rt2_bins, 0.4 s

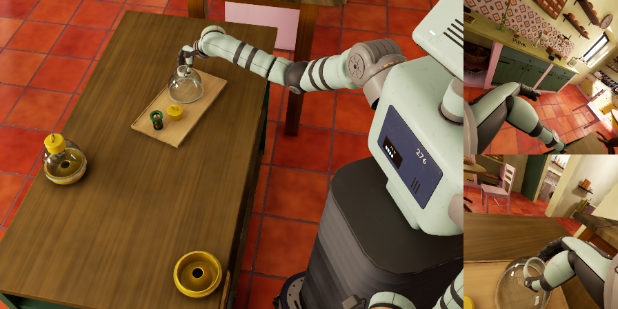R 374 -746 914, 36 4 -93, 10 -99 -1, 38, tips 13 14 105, 18 64 105, 3 65 106. L 453 230 1129, 70 -66 -28, -60 -75 28, 81, tips 13 10 103, 18 -89 104, 3 -89 105. Base. Camera 600 435 1987, -19 -58 -79, -95 32 0

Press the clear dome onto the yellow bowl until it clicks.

0 129 134 152 128 128 131 193 129 143 123 127 119 125 128 124 126 128 128 128 128 128 128 0 128 128 128 128 128 128 128 128 128 128 128 128
